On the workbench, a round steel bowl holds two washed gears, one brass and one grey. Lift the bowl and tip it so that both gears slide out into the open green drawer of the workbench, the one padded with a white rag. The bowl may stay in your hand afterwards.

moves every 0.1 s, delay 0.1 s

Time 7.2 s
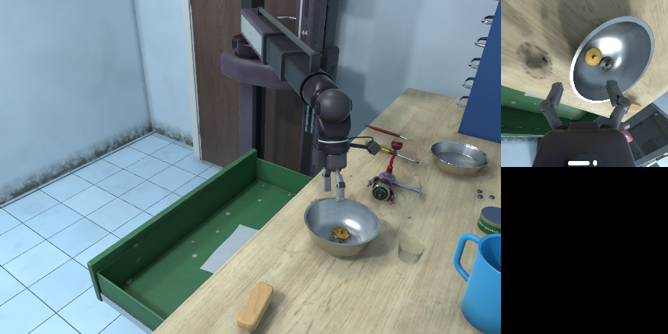C532 R549630426506595470518470407063e542582465

R500523500e500522501
R500515500e500516502
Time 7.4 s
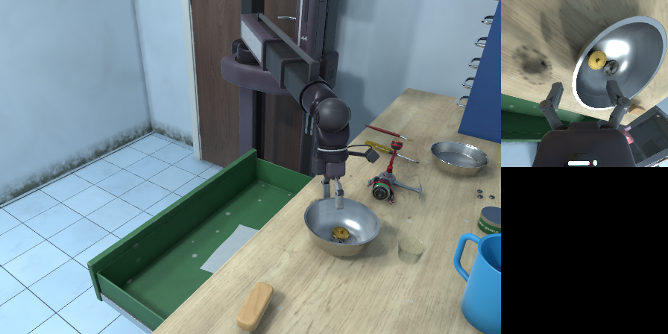C532 R549635426506595470518469407063e542587465

hold
hold
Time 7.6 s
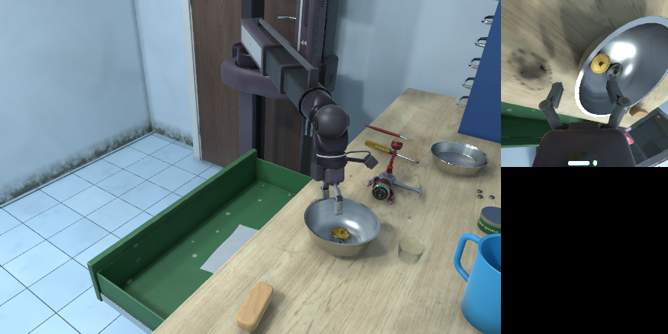C532 R549638426507595469518469407063e542591466

hold
hold
